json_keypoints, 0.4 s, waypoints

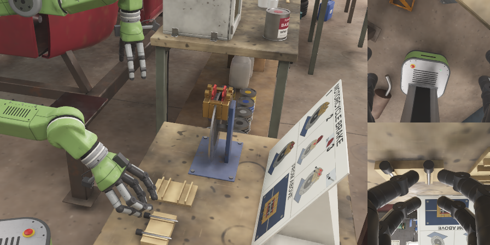R 564 -445 853, 65 -29 -71, 41 91 0, 20, tips 19 -18 146, 18 18 147, -18 18 147, -18 -18 147. L 579 54 987, 0 0 -100, 15 -99 0, 126, tips 18 74 147, 18 -74 147, -18 -74 147, -18 74 147. Base. Camera 496 -1191 1520, 17 84 -51, 98 -19 3
{"right": {"points": [486.3, -410.1, 937.9, 555.5, -463.0, 852.9, 571.9, -426.1, 852.9], "thumb": [18.5, -18.3, 146.5], "index": [18.4, 18.1, 147.0], "middle": [-18.4, 18.0, 146.7], "ring": [-18.4, -17.9, 146.6]}, "left": {"points": [579.4, 53.7, 1107.0, 590.1, -18.0, 986.7, 568.5, 126.5, 987.4], "thumb": [18.4, 74.0, 146.6], "index": [18.4, -74.1, 146.5], "middle": [-18.4, -74.1, 146.5], "ring": [-18.4, 74.1, 146.5]}, "base": [0.0, 0.0, 0.000]}

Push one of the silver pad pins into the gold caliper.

{"right": {"points": [495.1, -413.1, 920.1, 564.9, -466.1, 835.7, 581.2, -429.1, 835.6]}, "left": {"points": [579.6, 53.8, 1107.6, 590.4, -17.9, 987.3, 568.8, 126.5, 987.9]}}
